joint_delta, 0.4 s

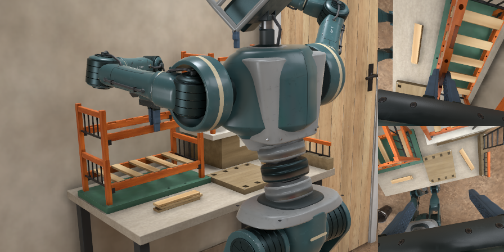R joints 143 52 -109 94 -56 112 -137, 389 -288 1281, -1 0 -100, 0 -100 0, 110. L joints 98 17 -98 81 -81 86 153, 502 44 1022, 0 0 -100, 100 0 0, 11. Torso joints 433. Base. Camera -863 927 1406, 78 -58 -23, -61 -79 -4

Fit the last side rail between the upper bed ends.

R500499500499500500500500 L493499495500493493502489
